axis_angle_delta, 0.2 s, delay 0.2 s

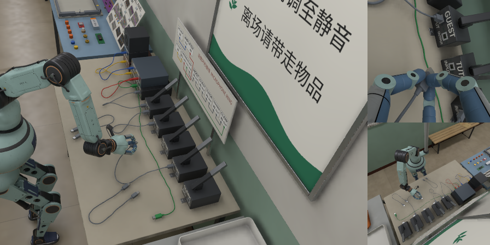R 482 -219 74, 75 40 -52, 64 -64 43, 6, tips 0 -14 146, 3 2 141, -13 8 146. Base. Camera 128 -1348 1358, 34 64 -69, 93 -36 13

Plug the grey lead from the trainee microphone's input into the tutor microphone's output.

position: 7.2 -4.2 -1.6; rotation: 0.03 -0.04 -1.00 26.3; gripper: 0.0; thumb: 0.0 1.4 -0.7; index: -0.4 -0.3 -0.3; middle: 1.5 -1.7 -1.2
